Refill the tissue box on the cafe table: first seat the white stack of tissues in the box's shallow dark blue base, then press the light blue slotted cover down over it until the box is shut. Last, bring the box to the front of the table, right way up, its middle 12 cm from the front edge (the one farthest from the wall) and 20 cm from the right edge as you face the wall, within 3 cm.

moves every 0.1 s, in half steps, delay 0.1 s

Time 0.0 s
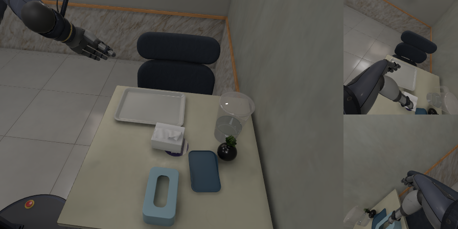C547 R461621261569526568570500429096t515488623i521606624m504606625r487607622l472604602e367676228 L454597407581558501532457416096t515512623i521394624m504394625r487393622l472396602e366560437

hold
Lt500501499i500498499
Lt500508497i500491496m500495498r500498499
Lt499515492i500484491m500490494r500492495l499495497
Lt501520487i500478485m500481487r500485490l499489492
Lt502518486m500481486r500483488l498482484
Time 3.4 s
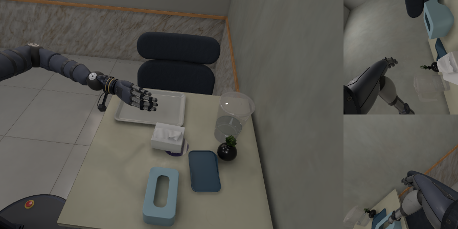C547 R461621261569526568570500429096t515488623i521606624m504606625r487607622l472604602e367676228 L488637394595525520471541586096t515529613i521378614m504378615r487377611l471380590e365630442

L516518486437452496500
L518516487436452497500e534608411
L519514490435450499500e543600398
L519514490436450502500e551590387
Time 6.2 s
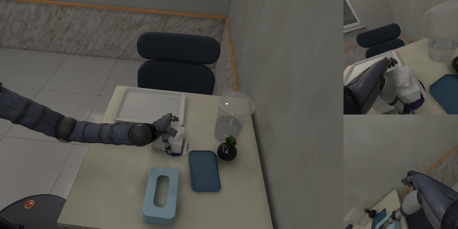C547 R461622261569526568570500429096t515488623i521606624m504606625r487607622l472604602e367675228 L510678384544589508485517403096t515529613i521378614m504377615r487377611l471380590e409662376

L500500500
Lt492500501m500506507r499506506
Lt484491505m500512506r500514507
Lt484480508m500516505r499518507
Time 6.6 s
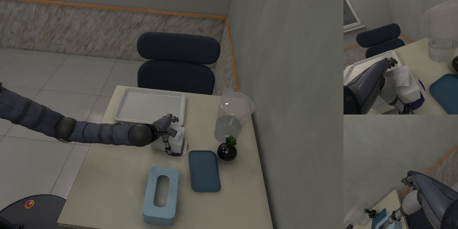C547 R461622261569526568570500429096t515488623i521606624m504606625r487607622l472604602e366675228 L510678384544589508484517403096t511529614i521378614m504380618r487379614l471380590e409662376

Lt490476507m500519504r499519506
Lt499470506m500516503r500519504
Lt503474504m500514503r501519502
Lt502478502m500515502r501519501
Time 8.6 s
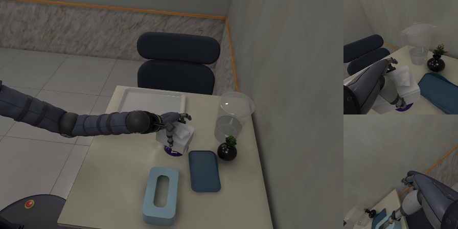C547 R461622261569526568570501429096t515488623i521606624m504606625r487607622l472604602e367675228 L517665376544589493452517414096t498506621i521378614m503412625r486413621l471380590e412659379

L528500469498536499500e506492519
L528500469500536500500
L527502471500536500500
L525502470498538499500
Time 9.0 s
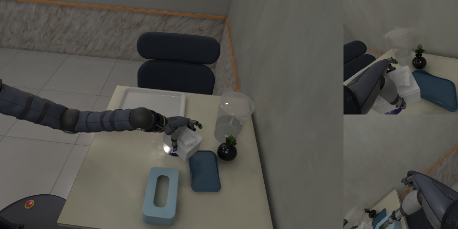C547 R461622261569526568570500429096t515488623i521606624m504606625r487607622l472604602e367676228 L523665369541589481431517430096t497506621i521378614m503413625r486413621l471380590e413657382

L525502470500538500500
L528500469500536500500
L529500468498536499500
L529502468498536499500
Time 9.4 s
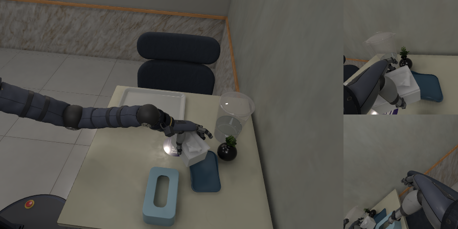C547 R461621261569526568570500429096t515488623i521606624m504606625r487607622l472604602e367676228 L528665362534589471414517451096t497506621i521378614m503412625r486413621l471380590e416654384

L529502468500536500500
L532502465500536500500
L533502463500536500500
L534502462500534500500
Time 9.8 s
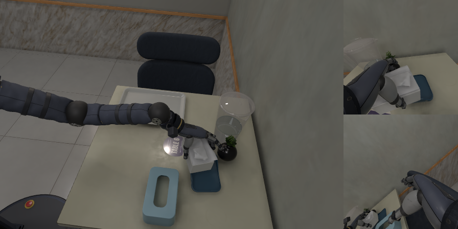C547 R461621261569526568570500429096t515488623i521606624m504606625r487607622l472604602e367676228 L535666354525589463404516476096t497506621i521378614m503412625r486413621l471380590e421647383

L531502462498530499500
L520500475499518497500
hold
L500498500500500500500
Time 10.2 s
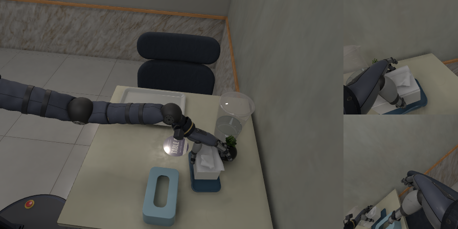C547 R461622261569526568570501429096t515488623i521606624m504606625r487607622l472604602e367676228 L540667348518589459402517493096t497506621i521378614m503412625r486413621l471380590e428638378

hold
hold
L498500499
L498502499
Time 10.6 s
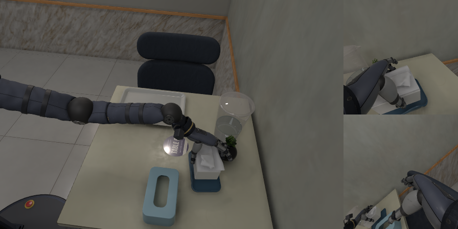C547 R461622261569526568570501429096t515488623i521606624m504606625r487607622l472604602e367676228 L540666348518589458402517493096t497506621i521378614m503413625r486413621l471380590e428638378

L501510498502500496500
L505522496503500495500
L505534496503498495500
L501540498
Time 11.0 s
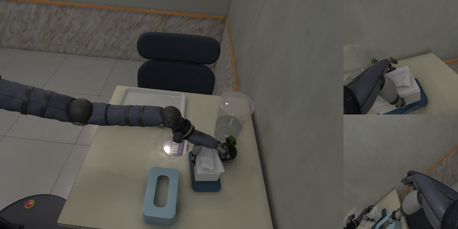C547 R461622261569526568570500429096t515488623i521606624m504606625r487607622l472604602e367676228 L540670347521589459402519493096t497506621i521378614m503413625r486413621l471380590e428639377

L499538502
L499528502
L500516500
hold
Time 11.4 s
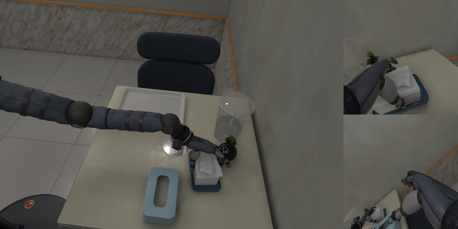C547 R461622261569526568570500429096t515488623i521606624m504606625r487607622l472604602e367676228 L540677347522589460402520493096t498506622i521378614m503412624r486413621l471380590e427641376

hold
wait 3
Lt494512494m500485500r500488500
Lt493520490m500481499r499481498
Lt494521489m500481499r499481497
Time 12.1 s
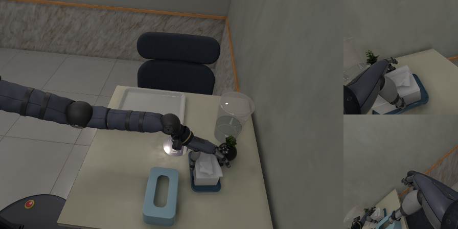C547 R461622261569526568570500429096t515488623i521606624m504606625r487607622l472604602e367676228 L540677347521589460402520493096t495509620i521378614m503407625r486409622l471380590e427640376

L500500500t499517490m500481496r499481495
Lt503505498m501482495r499483494
Lt505498504m501486497r500487496
Lt504494506m501491499r500491497
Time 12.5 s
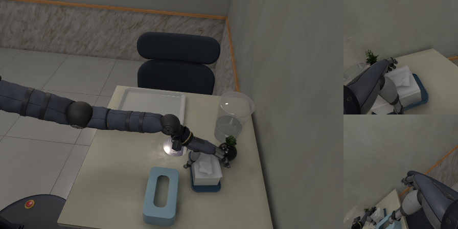C547 R461622261569526568570500429096t515488623i521606624m504606625r487607622l472604602e367676228 L540677347521589460402520493096t493528610i521378614m503382621r485384616l471380590e427641376

Lt503495504m501494500r500494498
Lm500494499r500495498
Lm500493498r500495498
hold
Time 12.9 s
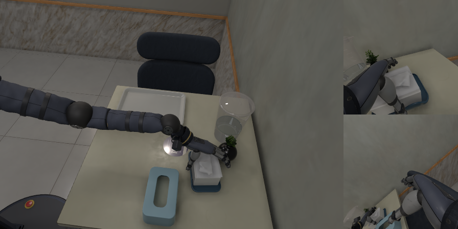C547 R461622261569526568570500429096t515488623i521606624m504606625r487607622l472604602e367676228 L540677347521589460402520493096t497522616i521378614m504373620r485375613l471380590e427641376

hold
L500472491
L499444481
L493418471499502497500
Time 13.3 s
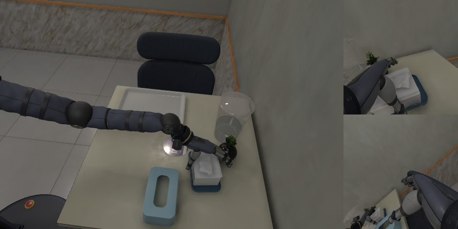C547 R461622261569526568570500429096t515488623i521606624m504606625r487607622l472604602e367676228 L540673346522589460402520492096t497522615i521378614m504369618r485373612l471380590e427641376

L481414467
L450434462499504497500e478528524
L417466460500504496500
L396492461500506496500
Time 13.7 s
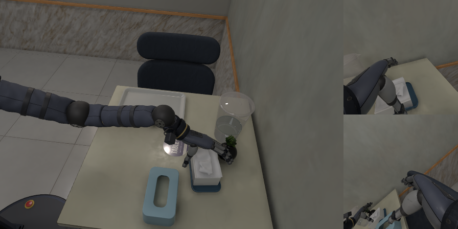C547 R461622261569526568570501429096t515488623i521606624m504606625r487607622l472604602e367676228 L533658339523588459403523494096t497522615i521378614m504369618r485373612l471380590e426642378

L391502462500506496500
L394506461499506497500
L399506464497506496500
L414506470
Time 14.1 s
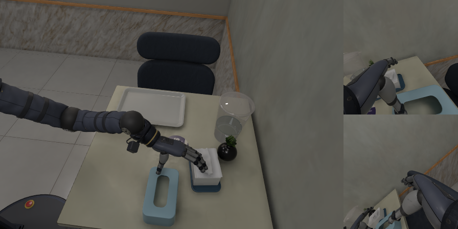C547 R461622261569526568570501429096t515488623i521606624m504606625r487607622l472604602e367676228 L511658331525587459404527497096t497522615i521378614m504369618r485373612l471380590e413657384

L433506478
L462504486500502500500
L487502495
L498502499
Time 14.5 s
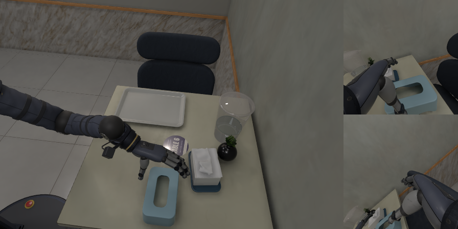C547 R461621261569526568570500429096t515488623i521606624m504606625r487607622l472604602e367676228 L499659327526587458404528498096t497522615i521378614m504369618r485373612l471380590e404664386

hold
L499504497t510499503i500508506m500514503r502509504l501507506
L500522491t517504500i500499499m500506496r503503498l500499500
L499546486502502501500t515511494i500495495m500502492r502497495l499496495
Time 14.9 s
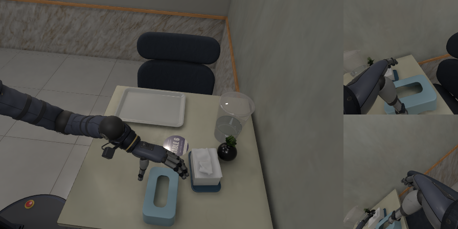C547 R461621261569526568570500429096t515488623i521606624m504606625r487607622l472604602e367676228 L499659326526587458404528498096t502522617i521381616m504376620r486377614l471384593e404664386

L497562480i500492493r501495494l499493494
L496566478r500496496
L497560480t502502497
L497546485
